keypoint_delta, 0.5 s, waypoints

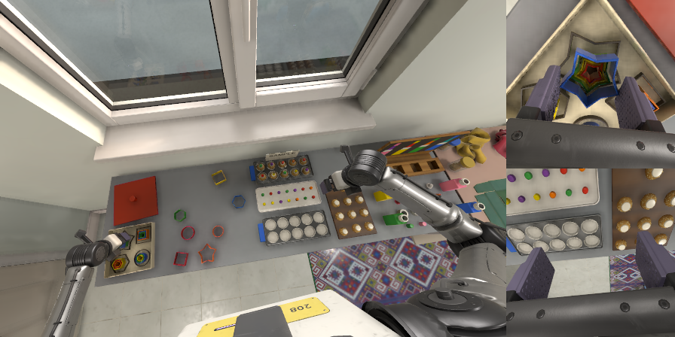R 301 603 169, 0 100 0, 98 0 20, 94. L -559 788 -29, -18 97 16, 69 0 73, 64. Head -12 69. Camera 839, 0 93 36, 100 0 0

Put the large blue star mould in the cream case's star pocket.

R500500500500500500500500500 L500523500505500505495500495 E499500
